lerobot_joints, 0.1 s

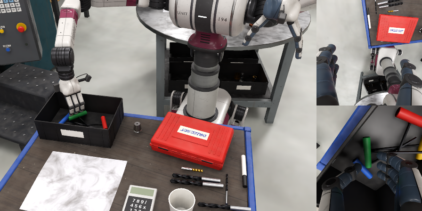R joints 107 57 55 85 -80 -62 -37, 573 -418 66, 7 5 -100, 50 86 8, 31, tips 0 -25 145, 23 24 147, 0 24 147, -23 23 147. L joints 146 46 66 89 124 105 -50, 490 292 455, 0 0 -100, 0 -100 0, 126, tips 0 76 145, 23 -74 147, 0 -74 147, -23 -74 147. Torso joints 213. Camera 1378 297 887, -72 -30 -62, -38 93 0
{"right_j1.pos": 107.0, "right_j2.pos": 57.5, "right_j3.pos": 55.3, "right_j4.pos": 84.9, "right_j5.pos": -79.8, "right_j6.pos": -61.7, "right_j7.pos": -36.6, "right_grip.pos": 24, "right_thumb_x.pos": 0.0, "right_thumb_y.pos": -25.0, "right_thumb_z.pos": 144.7, "right_index_x.pos": 23.0, "right_index_y.pos": 23.7, "right_index_z.pos": 146.6, "right_middle_x.pos": 0.0, "right_middle_y.pos": 23.5, "right_middle_z.pos": 146.8, "right_ring_x.pos": -23.0, "right_ring_y.pos": 23.1, "right_ring_z.pos": 146.7, "left_j1.pos": 146.0, "left_j2.pos": 45.7, "left_j3.pos": 65.9, "left_j4.pos": 88.9, "left_j5.pos": 124.0, "left_j6.pos": 105.3, "left_j7.pos": -49.7, "left_grip.pos": 100, "left_thumb_x.pos": 0.0, "left_thumb_y.pos": 75.7, "left_thumb_z.pos": 144.9, "left_index_x.pos": 23.0, "left_index_y.pos": -74.1, "left_index_z.pos": 146.5, "left_middle_x.pos": 0.0, "left_middle_y.pos": -74.1, "left_middle_z.pos": 146.5, "left_ring_x.pos": -23.0, "left_ring_y.pos": -74.1, "left_ring_z.pos": 146.5, "t1.pos": 213.5}

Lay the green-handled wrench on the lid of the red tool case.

{"right_j1.pos": 106.4, "right_j2.pos": 57.4, "right_j3.pos": 55.2, "right_j4.pos": 84.6, "right_j5.pos": -79.7, "right_j6.pos": -60.8, "right_j7.pos": -36.6, "right_grip.pos": 20, "right_thumb_x.pos": 0.0, "right_thumb_y.pos": -22.0, "right_thumb_z.pos": 144.2, "right_index_x.pos": 23.0, "right_index_y.pos": 21.2, "right_index_z.pos": 146.1, "right_middle_x.pos": 0.0, "right_middle_y.pos": 21.0, "right_middle_z.pos": 146.3, "right_ring_x.pos": -23.0, "right_ring_y.pos": 20.6, "right_ring_z.pos": 146.2, "left_j1.pos": 146.0, "left_j2.pos": 45.7, "left_j3.pos": 65.9, "left_j4.pos": 88.9, "left_j5.pos": 124.0, "left_j6.pos": 105.3, "left_j7.pos": -49.7, "left_grip.pos": 100, "left_thumb_x.pos": 0.0, "left_thumb_y.pos": 75.7, "left_thumb_z.pos": 144.9, "left_index_x.pos": 23.0, "left_index_y.pos": -74.1, "left_index_z.pos": 146.5, "left_middle_x.pos": 0.0, "left_middle_y.pos": -74.1, "left_middle_z.pos": 146.5, "left_ring_x.pos": -23.0, "left_ring_y.pos": -74.1, "left_ring_z.pos": 146.5, "t1.pos": 213.5}
